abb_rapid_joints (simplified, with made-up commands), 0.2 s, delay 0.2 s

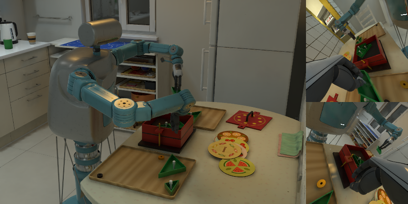R joints 86 39 -75 81 115 -80 -70, 510 -150 911, -2 3 -100, -32 95 3, 12, tips 15 34 124, 24 61 126, 7 60 125. L joints 109 74 -97 104 119 -65 -48, 467 308 971, 0 0 -100, -31 95 0, 4, tips 15 -37 124, 24 -54 126, 6 -57 125. Torso joints 247. Base. Camera 661 -1654 1614, -16 92 -35, 99 17 -1
T_ROB_R: MoveAbsJ [86.3,38.7,-75.5,80.7,114.9,-80.1,-70.4], v10, fine, tool0;
T_ROB_R: g_MoveTo 11.7;
T_ROB_R: Set_thumb [15.0,33.6,124.2];
T_ROB_R: Set_index [23.8,60.6,125.7];
T_ROB_R: Set_middle [6.7,60.0,125.0];
T_ROB_L: MoveAbsJ [109.3,74.3,-96.7,104.0,119.1,-64.8,-48.0], v10, fine, tool0;
T_ROB_L: g_MoveTo 3.6;
T_ROB_L: Set_thumb [14.6,-37.0,124.0];
T_ROB_L: Set_index [23.7,-54.2,126.1];
T_ROB_L: Set_middle [6.4,-56.9,124.9];
Set_torso [246.9];
Set_base [0.0,0.0,0.0];

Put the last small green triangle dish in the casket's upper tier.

T_ROB_R: MoveAbsJ [84.9,52.6,-73.4,79.3,116.6,-82.5,-75.3], v400, fine, tool0;
T_ROB_R: g_MoveTo 11.6;
T_ROB_R: Set_thumb [15.2,34.3,124.2];
T_ROB_R: Set_index [23.7,60.7,125.7];
T_ROB_R: Set_middle [6.6,60.1,124.9];
T_ROB_L: MoveAbsJ [115.2,66.9,-103.1,125.1,89.1,-49.8,9.0], v500, fine, tool0;
T_ROB_L: g_MoveTo 0.0;
T_ROB_L: Set_thumb [17.6,-47.0,121.0];
T_ROB_L: Set_index [22.1,-47.7,123.8];
T_ROB_L: Set_middle [6.2,-53.0,123.6];
Set_base [0.0,-0.1,0.0];
